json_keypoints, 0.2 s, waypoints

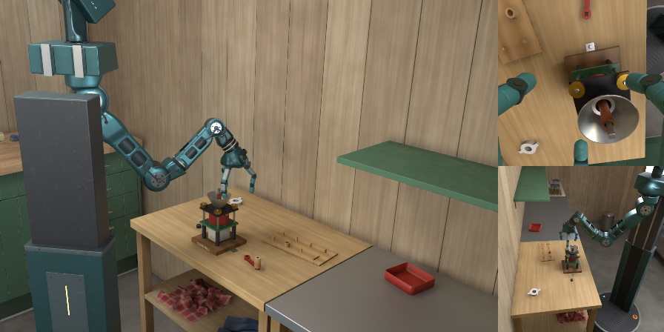R 313 -423 1078, 0 -1 -100, -15 99 -1, 109, tips 0 -63 152, 54 31 152, -54 31 152. Base. Camera -1406 -672 1766, 94 11 -33, 12 -99 2
{"arm": {"points": [312.6, -421.6, 1197.7, 322.4, -486.5, 1078.4, 303.3, -359.1, 1077.1], "thumb": [0.0, -63.1, 152.4], "index": [54.4, 31.4, 152.4], "middle": [-53.8, 31.1, 152.5]}, "base": [0.0, 0.0, 0.000]}

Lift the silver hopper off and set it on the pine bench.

{"arm": {"points": [318.9, -382.8, 1192.3, 330.6, -446.7, 1072.4, 306.5, -319.4, 1072.2], "thumb": [0.0, -63.4, 152.2], "index": [55.1, 31.1, 152.4], "middle": [-54.2, 31.2, 152.5]}, "base": [0.1, 0.0, 0.001]}
